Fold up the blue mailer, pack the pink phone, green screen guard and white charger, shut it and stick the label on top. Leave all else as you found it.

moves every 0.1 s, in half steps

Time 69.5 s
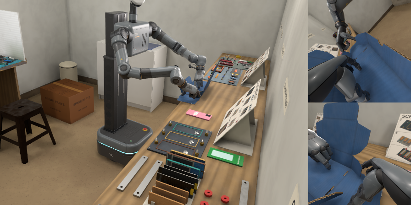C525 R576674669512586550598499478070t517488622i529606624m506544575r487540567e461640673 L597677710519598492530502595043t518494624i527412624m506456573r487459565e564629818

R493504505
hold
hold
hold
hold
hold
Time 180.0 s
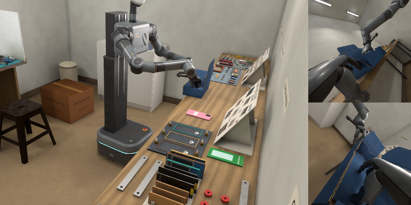C525 R591677699523597492549496587041t514508623i527587624m506544574r487541565e482629675 L597680753521564426491576564042t517493623i527413625m506456575r487460567e526648863

hold
Lt500501500
L505486493502504500500t500500501i500501500e517486508
L511460490504508501500t500493500i499509500m500500499r500500499e538468515
L514442488505512503500t501481499i499519499m500500497r500500497e549456515
L514440486507512505500t502470495i498527495e550454511
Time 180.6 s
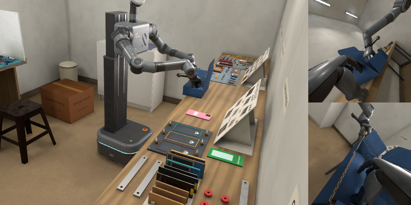C525 R591677699523597492549496587041t514508623i527587624m506544574r487541565e482629675 L599671751515566427494575566024t517482623i526428624m506456573r487460565e533642865

L514440484507512505500t501480497i499517497m500500497r500500497e549456505
L514442482507514505500t499506501i501488502m500500502r500500502
L512456468507520505500t498519503i502475504m500500503
L507476447509528505500t499518502i503473502
L505494435511532505500i502482499
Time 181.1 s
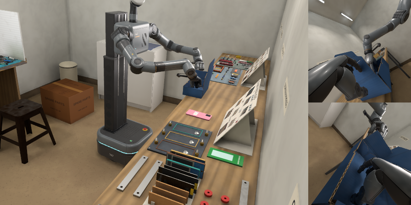C525 R591677699523597492549496587041t514508623i527587624m506544574r487541565e482629675 L600659743498572430505570572032t517485624i527417625m506456575r487460566e546634861

L504504431511534505500i501489499
L503506447507526503500
L502506473i500497500
Li500501500
Li500504501
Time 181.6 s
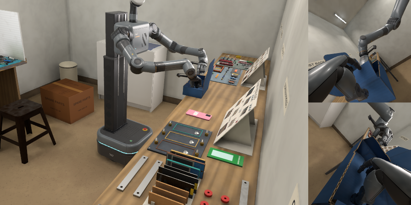C525 R591677699523597492549496587041t514508623i527587624m506544574r487541566e482629675 L600659735487574434514567572038t517487623i528410624m506456575r487460566e554634848

L504504497502500500500i499506501
Li499507501
Li499508500
Li499508500
L503506495i499507500
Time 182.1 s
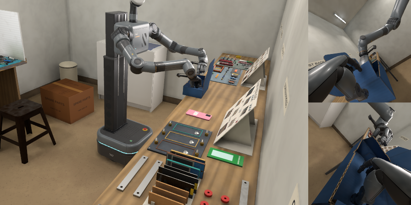C525 R591677699523597492549496587041t514508623i527587624m506544574r487541566e482629675 L600659735487574434514567573034t517487623i527418625m506456575r487460566e555634848

Li499506500
L503510492504500499500t500502500i500502500
L502518484510500499500
L501524476516498498500t500503500i500499500e517482492
L498526474518498497500i500498500e519478491
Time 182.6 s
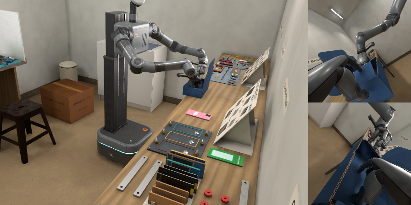C525 R591677699523597492549496587041t514508623i527587624m506544574r487541565e482629675 L599662732488579440515561578035t517489623i527420625m506456575r487460566e556632847

L498524474518500495500t500501500
L499522478520500495500
L499520482523498493500t500497500i500502500
L500518488527498490500t500493500i499507499m500500498r500500499
L501516490531498490500t500492500i499507499m500500497r500500498
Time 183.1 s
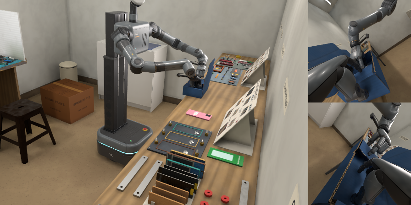C525 R591677699523597492549496587041t514508623i527587624m506544574r487541566e482629675 L598667729494591458518542589033t517487623i526421625m506456574r487460566e561625844

L501514492533498489500i500507500r500500497
L501514494531498490500t501493500i500506500m500500498
L503514495527498490500i500506500
L503514495523496491500t501494499i500506499
L502514498521496493500t501494499i500507499
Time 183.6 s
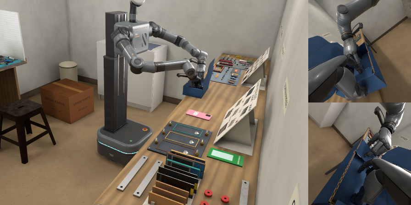C525 R591677699523597492549496587041t514508623i527587624m506544574r487541566e482629675 L599670729503598480518519597026t517483623i526425625m506456571r487460563e566618841

L502514498521496493500t500494499
L504512497519496493500
L504510499519496493500t501495500i500506499e510484484
L502512500519496493500
L502510500519494491500
